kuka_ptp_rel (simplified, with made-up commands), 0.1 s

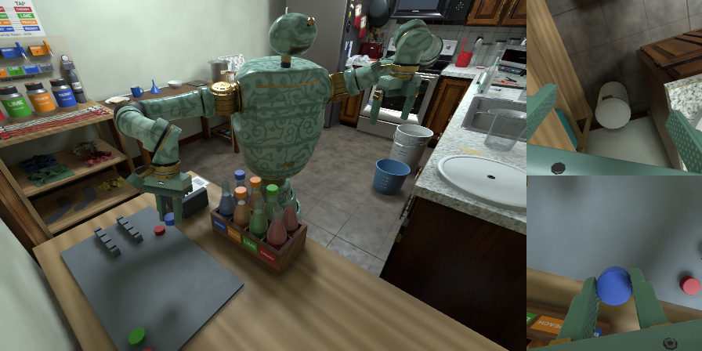R joints 89 83 -75 108 -135 108 24, 453 -476 174, 18 -12 -98, -55 -84 0, 32. L joints 135 44 -97 106 163 -124 106, 427 199 349, 0 0 -100, 0 100 0, 110. Torso joints 295. Base. Camera 979 -406 615, -79 28 -55, 33 94 0

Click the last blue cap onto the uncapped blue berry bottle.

R: PTP_REL {A1 1.09, A2 -0.44, A3 0.94, A4 3.89, A5 -0.73, A6 3.53, A7 2.18}
R: GRIP(21.8)
